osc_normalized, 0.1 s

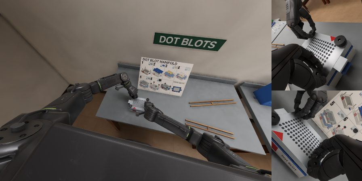R 404 -1 78, 0 0 -100, 99 17 0, 17, tips 14 25 104, 20 53 105, 5 55 105, -8 35 47, -18 35 43. L 487 125 77, 0 0 -100, 35 94 0, 16, tips 13 -25 104, 19 -52 105, 5 -55 105, -9 -35 48, -18 -35 43. Base. Camera 123 18 748, 54 12 -83, 22 -98 0

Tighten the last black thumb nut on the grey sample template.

[0.006, -0.003, 0.000, 0.000, -0.001, 0.025, 0.93, 0.000, -0.031, 0.006, 0.000, 0.012, 0.006, 0.000, 0.019, 0.006, -0.006, -0.005, 0.000, 0.000, 0.000, 0.000, 0.008, -0.005, 0.001, -0.001, 0.002, 0.016, 0.95, 0.018, 0.031, 0.006, 0.000, -0.012, 0.000, 0.000, -0.013, 0.006, 0.000, 0.005, 0.011, 0.000, 0.000, 0.000, 0.000, 0.000, 0.000]
